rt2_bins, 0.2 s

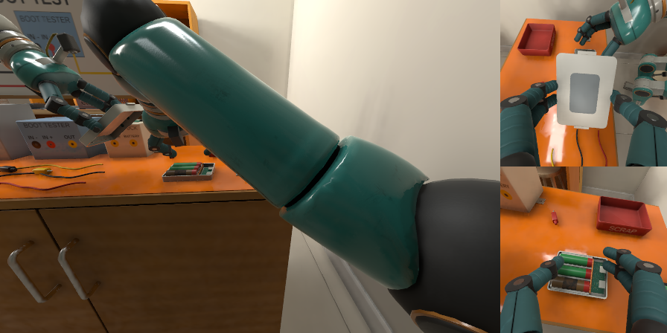R 467 281 59, 65 36 -67, 57 -82 11, 57, tips 0 -38 146, 12 37 147, -12 36 147. L 404 414 122, 29 -64 -71, -91 -41 0, 72, tips 0 45 145, 12 -44 146, -12 -44 147. Base. Camera 171 31 164, 87 31 -38, 34 -94 0

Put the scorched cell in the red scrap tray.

0 116 128 124 128 128 120 122 128 127 128 128 129 128 128 129 128 128 128 128 128 128 128 140 128 128 128 128 128 128 128 128 128 128 128 128
